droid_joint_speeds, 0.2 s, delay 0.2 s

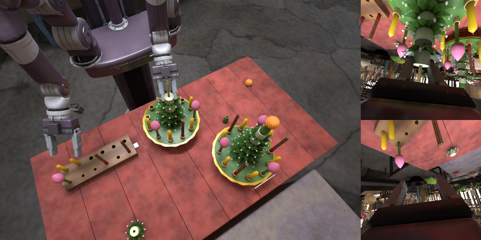R joints 32 13 30 133 0 -44 0, 389 -393 1039, 63 -38 -68, 52 85 0, 76. L joints -34 7 31 138 15 -43 -2, 378 22 1055, 69 -25 -68, 35 94 1, 38. Torso joints 788. Base. Camera 766 -149 1662, -40 23 -89, 50 86 0

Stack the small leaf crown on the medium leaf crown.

[0.00, 0.00, 0.00, 0.00, 0.00, 0.00, 0.00, 0.20, 0.00, 0.00, 0.00, 0.00, 0.00, 0.00, 0.00, 0.70, 0.000, 0.000, 0.000, 0.00]
